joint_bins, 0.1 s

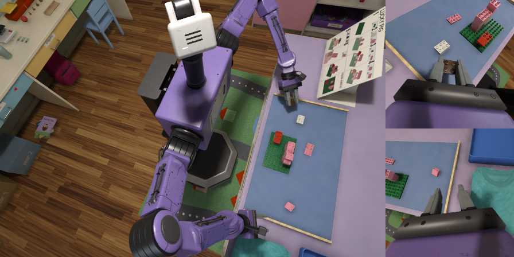R joints 165 45 -31 136 -56 22 154, 430 -346 146, 66 24 -71, 34 -94 0, 40. L joints 151 78 -9 124 -43 -12 117, 433 259 92, 45 -59 -67, -80 -60 0, 30. Torso joints 788. Base. Camera 258 -362 1077, -24 30 -92, 92 36 -13

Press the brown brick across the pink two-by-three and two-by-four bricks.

128 128 128 128 128 128 128 109 109 120 154 128 133 123 131 55 128 128 128 128
